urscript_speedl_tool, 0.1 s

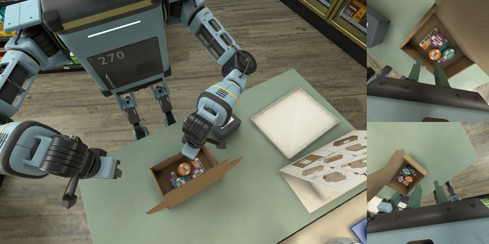R -251 589 152, 7 99 10, -99 6 10, 32. L -11 747 265, -8 100 -1, -47 -5 -88, 31. Base. Camera 1703, -6 88 47, 100 7 0

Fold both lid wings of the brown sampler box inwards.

speedl(in_tool([0.134, -0.148, 0.135, 0.19, -0.24, 1.46]), a=5) # right
rq_move(180) # right
speedl(in_tool([0.155, -0.103, -0.209, -0.14, -0.23, -1.02]), a=5) # left
rq_move(182) # left
set_base([0.000, 0.000, 0.00])
